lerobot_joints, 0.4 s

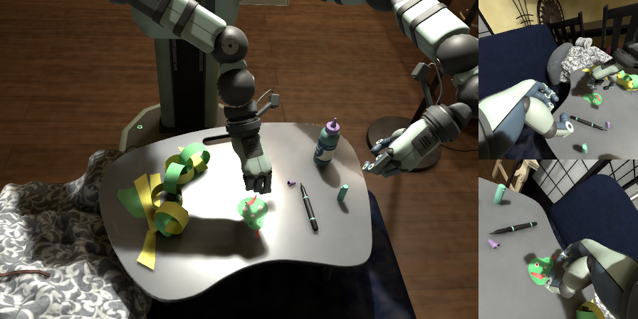R joints 115 -17 58 71 48 1 -15, 546 148 277, 1 1 -100, 95 32 1, 9, tips 15 24 91, 15 55 92, 6 36 62, -9 34 55. L joints 117 42 41 44 26 -78 -65, 581 334 394, -33 -48 -81, -82 57 -1, 16, tips 13 -19 91, 14 -59 91, 5 -36 63, -9 -34 56. Torso joints 481. Camera 1044 38 932, -65 9 -75, 6 100 7
{"right_j1.pos": 115.5, "right_j2.pos": -16.7, "right_j3.pos": 58.1, "right_j4.pos": 70.9, "right_j5.pos": 47.9, "right_j6.pos": 0.8, "right_j7.pos": -14.8, "right_grip.pos": 11, "right_thumb_x.pos": 14.6, "right_thumb_y.pos": 24.0, "right_thumb_z.pos": 90.5, "right_index_x.pos": 14.8, "right_index_y.pos": 54.7, "right_index_z.pos": 91.9, "right_middle_x.pos": 5.6, "right_middle_y.pos": 36.3, "right_middle_z.pos": 62.3, "right_ring_x.pos": -8.6, "right_ring_y.pos": 33.7, "right_ring_z.pos": 55.3, "left_j1.pos": 116.8, "left_j2.pos": 42.5, "left_j3.pos": 41.4, "left_j4.pos": 44.4, "left_j5.pos": 25.9, "left_j6.pos": -77.9, "left_j7.pos": -64.9, "left_grip.pos": 20, "left_thumb_x.pos": 13.4, "left_thumb_y.pos": -19.3, "left_thumb_z.pos": 90.5, "left_index_x.pos": 14.0, "left_index_y.pos": -59.4, "left_index_z.pos": 91.1, "left_middle_x.pos": 5.5, "left_middle_y.pos": -36.5, "left_middle_z.pos": 62.6, "left_ring_x.pos": -8.5, "left_ring_y.pos": -33.6, "left_ring_z.pos": 55.7, "t1.pos": 480.6}

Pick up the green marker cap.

{"right_j1.pos": 115.7, "right_j2.pos": -16.7, "right_j3.pos": 58.2, "right_j4.pos": 70.9, "right_j5.pos": 48.1, "right_j6.pos": 0.5, "right_j7.pos": -14.8, "right_grip.pos": 19, "right_thumb_x.pos": 14.7, "right_thumb_y.pos": 18.0, "right_thumb_z.pos": 97.5, "right_index_x.pos": 13.8, "right_index_y.pos": 62.7, "right_index_z.pos": 99.9, "right_middle_x.pos": 4.6, "right_middle_y.pos": 37.3, "right_middle_z.pos": 72.3, "right_ring_x.pos": -8.6, "right_ring_y.pos": 33.8, "right_ring_z.pos": 55.2, "left_j1.pos": 116.8, "left_j2.pos": 42.4, "left_j3.pos": 41.3, "left_j4.pos": 44.4, "left_j5.pos": 26.0, "left_j6.pos": -77.9, "left_j7.pos": -64.9, "left_grip.pos": 20, "left_thumb_x.pos": 13.5, "left_thumb_y.pos": -19.3, "left_thumb_z.pos": 91.4, "left_index_x.pos": 13.7, "left_index_y.pos": -59.4, "left_index_z.pos": 91.1, "left_middle_x.pos": 5.5, "left_middle_y.pos": -36.5, "left_middle_z.pos": 62.7, "left_ring_x.pos": -8.5, "left_ring_y.pos": -33.6, "left_ring_z.pos": 55.8, "t1.pos": 480.6}
